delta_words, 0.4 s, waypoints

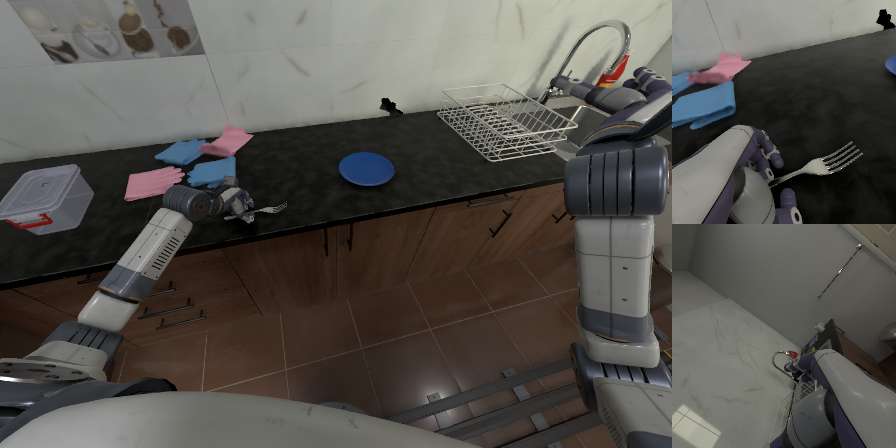R 395 138 403, -4 -9 100, 100 -4 4, 96, tips 15 -12 123, 21 106 124, 4 106 125, -13 107 122, -28 104 102. L -254 552 523, 47 88 11, 24 -1 -97, 15, tips 17 -26 107, 17 -68 108, 6 -43 74, -10 -40 66, -22 -39 60. Base. Camera 1423, 0 76 65, 100 0 0

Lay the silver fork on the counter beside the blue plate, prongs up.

R right 0 L left 1 down 21 away 9t500499500i499500500m500500500r500500499l500500500 B500500500
